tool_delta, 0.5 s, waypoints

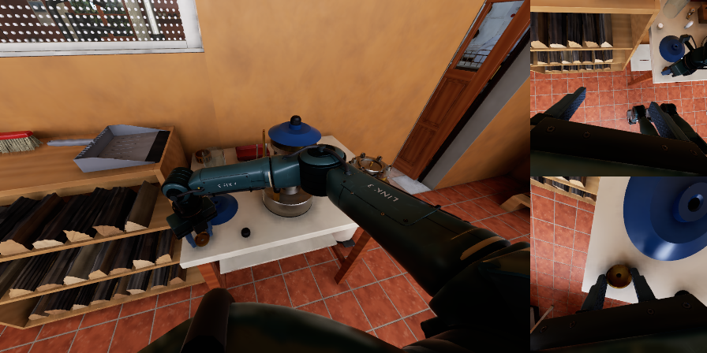R -188 472 285, -1 100 -1, 72 2 69, 43. L -437 199 110, 1 91 42, 100 0 -3, 110. Base. Camera 491, 0 64 77, 100 0 0

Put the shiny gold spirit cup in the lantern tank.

R417591359500500534495 B500500500
